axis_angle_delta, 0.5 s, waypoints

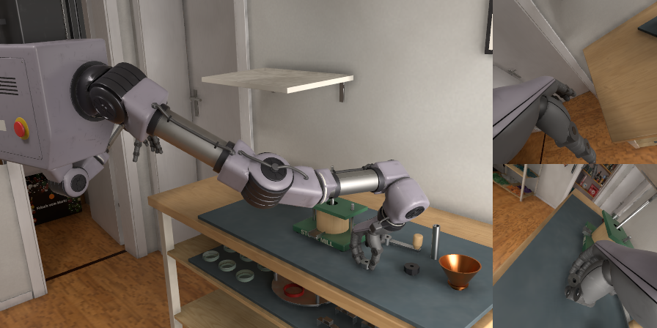R 406 -613 29, 0 0 -100, 43 90 0, 23, tips 15 29 124, 22 66 125, 5 67 125, -11 40 62, -27 38 56. L 555 281 150, 0 0 -100, -100 0 0, 96, tips 15 12 123, 26 -105 124, 5 -106 125, -16 -106 122, -40 -102 103. Base. Camera -636 -1012 641, 77 55 -30, 57 -82 -5

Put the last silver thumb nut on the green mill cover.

right position: 0.4 0.2 4.7; rotation: -0.83 -0.55 -0.09 0.3; gripper: 0.7; thumb: 0.1 1.2 -0.3; index: 0.0 -0.6 -0.1; middle: 0.0 -0.7 -0.2; ring: 0.0 0.1 -0.4; little: 0.0 0.1 -0.3
left position: 0.0 0.0 0.0
base: 0.0 0.0 0.0
